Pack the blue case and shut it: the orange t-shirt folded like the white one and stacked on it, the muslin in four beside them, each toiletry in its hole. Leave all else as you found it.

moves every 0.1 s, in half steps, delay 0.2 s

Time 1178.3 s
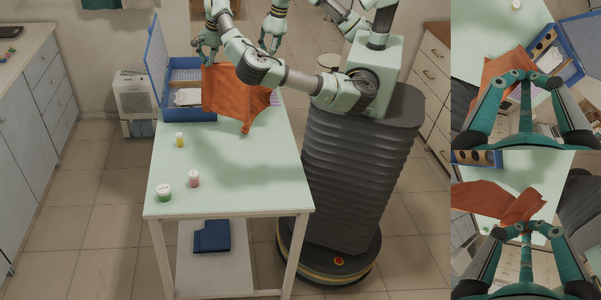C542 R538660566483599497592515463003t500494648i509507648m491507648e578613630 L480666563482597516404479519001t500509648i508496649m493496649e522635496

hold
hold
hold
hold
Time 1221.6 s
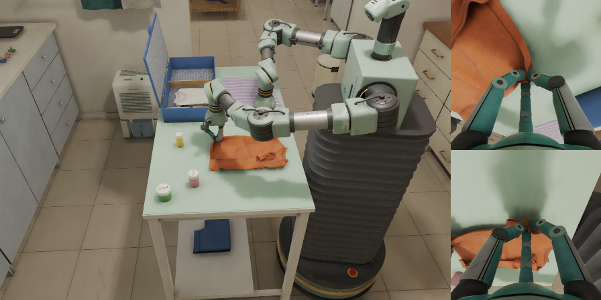C542 R538738561500600503589501455004t500495648i511508648m491507648e552664626 L488744544500600505400500503004t500510648i507496649m491494649e531681484

R504482463507500500500 L501492487509500501500
R504484460507500500500 L502492485512500500500
R504486455509500501500 L502492485512500500500
R505486454509500501500 L502492482512500500500
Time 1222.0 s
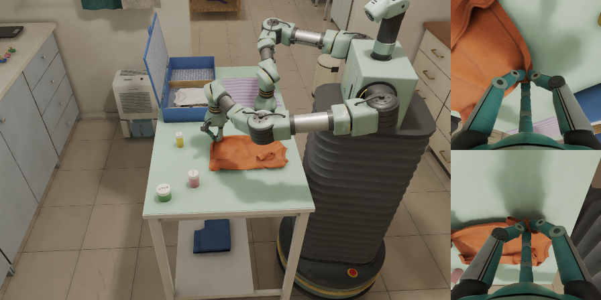C542 R538735556500600505589503455004t500495648i511508648m491507648e549660620 L488743542499600509400499503004t500510648i507496649m491494649e530682480

R506488452509500501500 L503494483512500500500
R507490450509500501500 L502494482512500500500
R506492452e486494435 L502496485513500501500
R506494452506500501500e488500440 L501496484513500501500e503506469
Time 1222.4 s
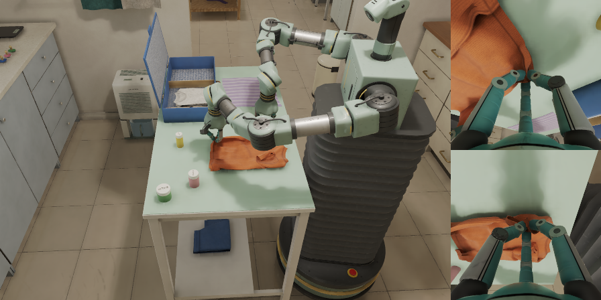C542 R539733549500599510589505455004t500495648i511508648m491507648e545656610 L488742540499599515400499503004t500510648i507496649m491494649e531683474

R507500455506500501500 L502498485513500501500e506510468
R506502457507500500500 L501498484513500501500
R508506458507500500500 L502500485513500501500
R505508458507500500500 L503502483513500501500
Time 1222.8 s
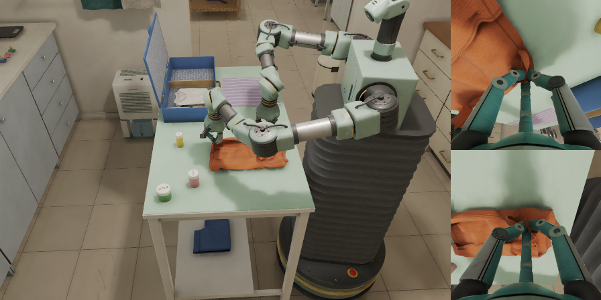C542 R539733541499599514589507456004t500495648i511508648m491507648e543655600 L488742538499597523400498503004t500510648i507496649m491494649e531684468

R505508461506500501500 L502502485513500501500
R506510464506500501500 L502502485512500500500
R506510468 L503504488512500500500
R506510471504500500500 L503504488511500502500
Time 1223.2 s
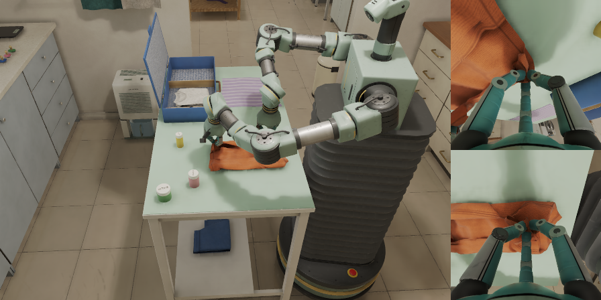C542 R540734534499598519589509456004t500495648i511508648m491507648e542655590 L488743535498595530400497503004t500510648i507496649m491494649e533687462

R504510474504500500500 L502504489511500502500
R506512475504500500500 L502504489509500501500
R504512479504500500500 L502504489509500501500
R504512482503500502500 L503506492509500501500
